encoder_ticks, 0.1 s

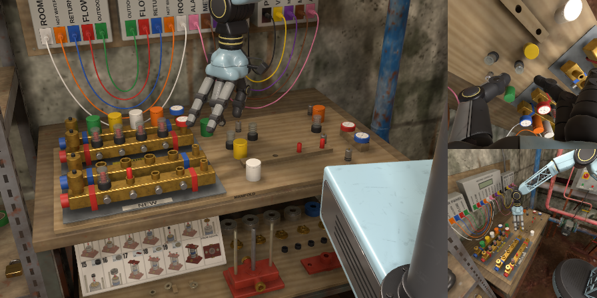R joints -5 59 26 77 -25 51 -105, 804 291 113, -4 4 -100, -77 63 6, 47, tips 0 -36 176, 30 125 157, 0 34 178, -30 124 157. Torso joints 589. Camera -328 396 630, 88 -7 -48, -9 -100 -2
1987,2720,2341,2922,1767,2631,857,47,0,-36,176,30,125,157,0,34,178,-30,124,157,589

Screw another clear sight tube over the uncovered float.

1991,2731,2344,2912,1760,2633,834,47,0,-36,176,30,124,157,0,34,178,-30,124,158,589
